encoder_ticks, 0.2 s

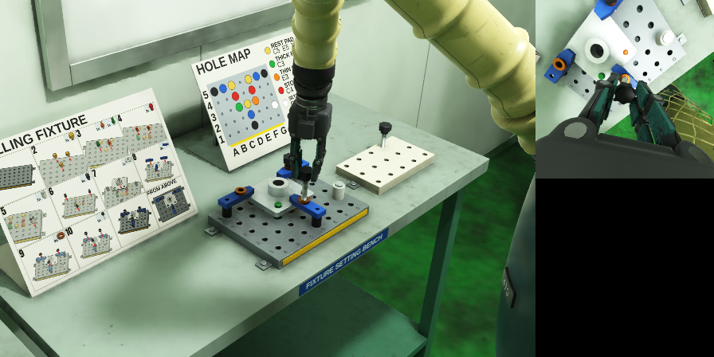R joints 133 -9 -47 127 65 -42 10, 498 -501 156, 0 -1 -100, -98 17 0, 30. Torso joints 700. Camera 488 776 913, 6 -85 -53, -100 -9 3
3563,1944,1512,3498,2792,1574,2159,30,700

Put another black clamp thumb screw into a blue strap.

3561,1949,1518,3499,2798,1581,2153,1,700
